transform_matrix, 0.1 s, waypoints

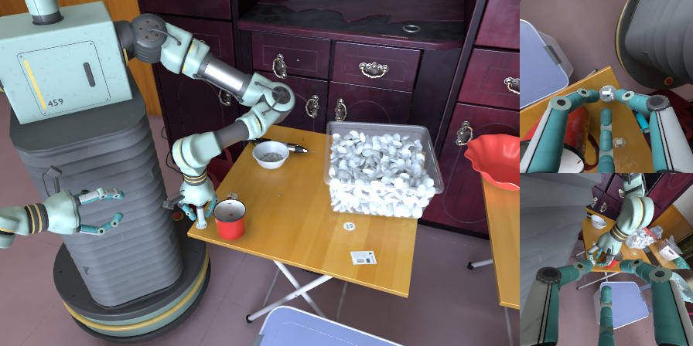R 339 19 766, -26 90 -34, 95 29 5, 46, tips 0 -31 147, 27 16 146, -27 16 147. L 293 220 582, -4 -2 -100, -66 -75 4, 27, tips 0 23 146, 17 -10 146, -18 -11 145. Camera 1108 68 1410, -71 29 -64, 41 91 -3
right matrix: -0.143 0.955 -0.260 0.339 0.314 0.293 0.903 0.019 0.938 0.048 -0.342 0.766; gripper: 0.046; thumb: 0.000 -0.031 0.147; index: 0.027 0.016 0.146; middle: -0.027 0.016 0.147
left matrix: 0.749 -0.661 -0.040 0.293 -0.662 -0.749 -0.023 0.220 -0.015 0.044 -0.999 0.582; gripper: 0.027; thumb: 0.000 0.023 0.146; index: 0.017 -0.010 0.146; middle: -0.018 -0.011 0.145

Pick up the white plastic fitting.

right matrix: -0.236 0.932 -0.275 0.334 0.413 0.353 0.840 0.044 0.879 0.084 -0.468 0.757; index: 0.027 0.016 0.147
left matrix: 0.755 -0.655 -0.040 0.293 -0.656 -0.754 -0.023 0.221 -0.015 0.043 -0.999 0.648; gripper: 0.035; thumb: 0.000 0.027 0.147; index: 0.024 -0.014 0.147; middle: -0.023 -0.013 0.147
